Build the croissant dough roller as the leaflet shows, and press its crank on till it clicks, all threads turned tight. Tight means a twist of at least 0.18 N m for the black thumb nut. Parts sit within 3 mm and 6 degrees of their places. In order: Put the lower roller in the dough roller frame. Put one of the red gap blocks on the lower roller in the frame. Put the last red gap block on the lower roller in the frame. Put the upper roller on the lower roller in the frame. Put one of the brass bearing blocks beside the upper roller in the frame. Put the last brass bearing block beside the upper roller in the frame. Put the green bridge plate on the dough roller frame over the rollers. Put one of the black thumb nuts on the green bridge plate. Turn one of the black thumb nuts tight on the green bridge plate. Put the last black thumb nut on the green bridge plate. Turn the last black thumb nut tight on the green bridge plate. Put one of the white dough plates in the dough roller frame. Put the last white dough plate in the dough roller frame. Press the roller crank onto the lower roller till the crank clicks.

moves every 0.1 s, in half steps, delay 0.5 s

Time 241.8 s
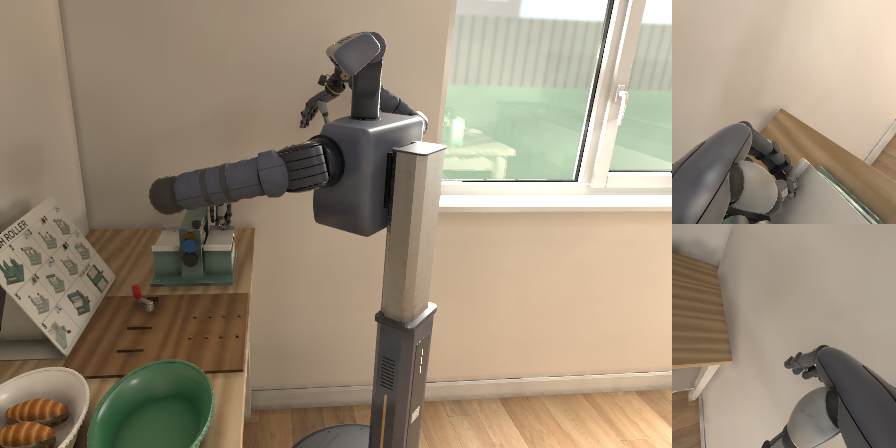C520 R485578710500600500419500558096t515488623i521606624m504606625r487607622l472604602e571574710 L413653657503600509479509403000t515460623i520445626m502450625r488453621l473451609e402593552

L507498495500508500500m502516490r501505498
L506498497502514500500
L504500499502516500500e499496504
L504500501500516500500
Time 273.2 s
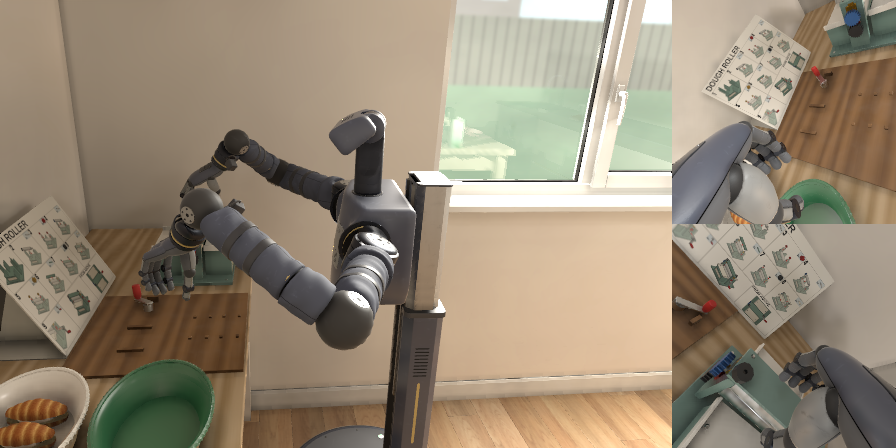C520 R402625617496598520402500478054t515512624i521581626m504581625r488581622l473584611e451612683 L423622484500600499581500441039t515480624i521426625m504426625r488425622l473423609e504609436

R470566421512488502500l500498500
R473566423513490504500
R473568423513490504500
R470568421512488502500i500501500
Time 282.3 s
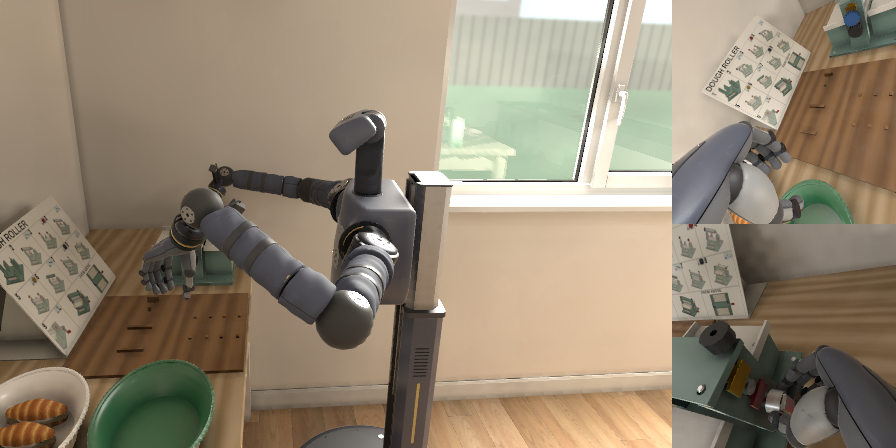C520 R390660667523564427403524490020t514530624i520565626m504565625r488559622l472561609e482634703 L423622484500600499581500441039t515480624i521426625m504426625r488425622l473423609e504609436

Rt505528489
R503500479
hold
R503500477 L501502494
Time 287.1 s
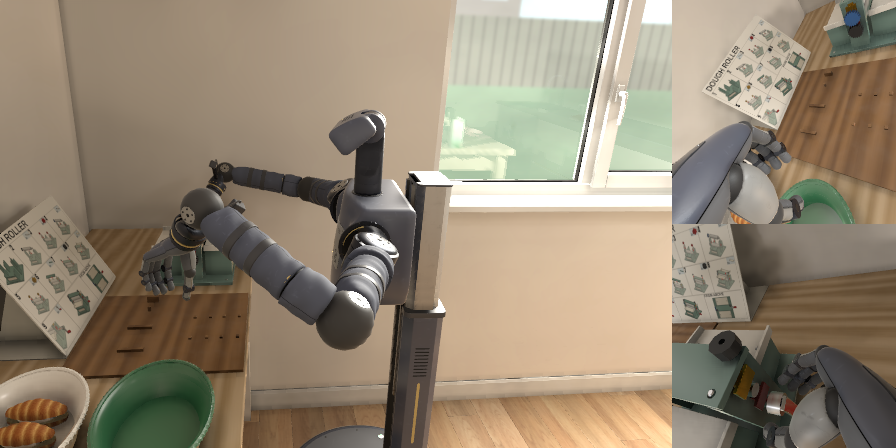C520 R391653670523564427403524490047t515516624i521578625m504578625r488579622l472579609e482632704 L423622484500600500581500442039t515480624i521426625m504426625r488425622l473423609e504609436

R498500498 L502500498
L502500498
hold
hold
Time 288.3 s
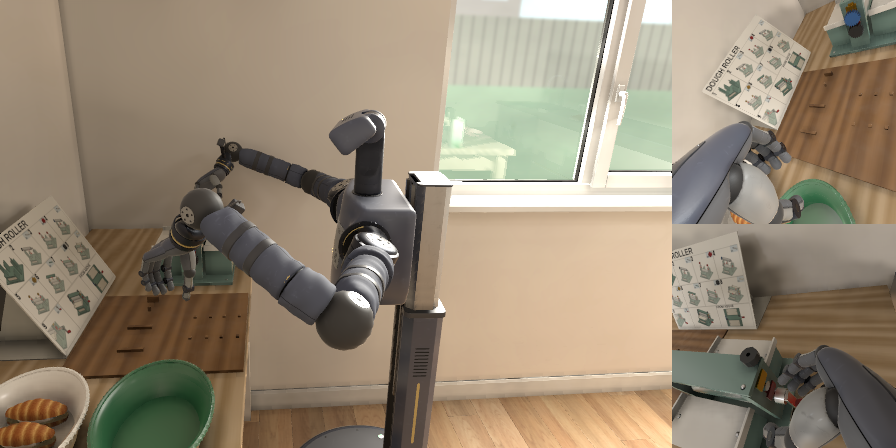C520 R397639674523564427403524490047t515516624i521577625m504578625r488578622l472579609e485628705 L423623483500600500581500442039t515480624i521426625m504426625r488425622l473423609e504609436

hold
hold
hold
hold
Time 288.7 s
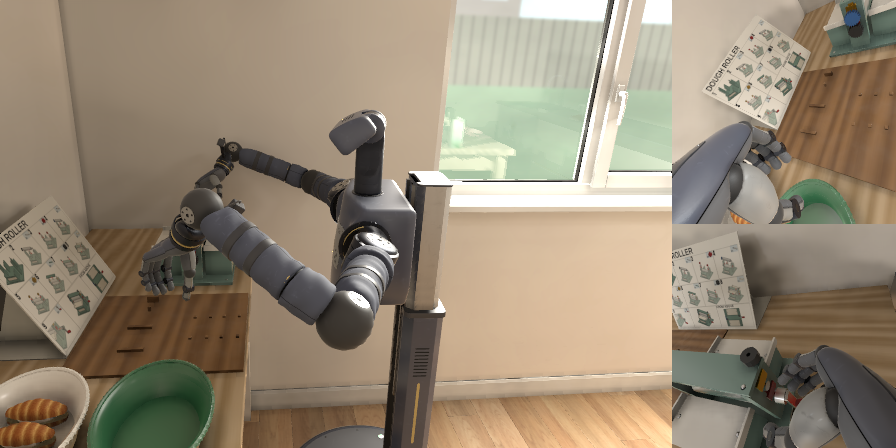C520 R397639674523564427403524490047t515516624i521577625m504578625r488578622l472579609e485628705 L423623483500600500581500442039t515480624i521426625m504426625r488425622l473423609e504609436

done
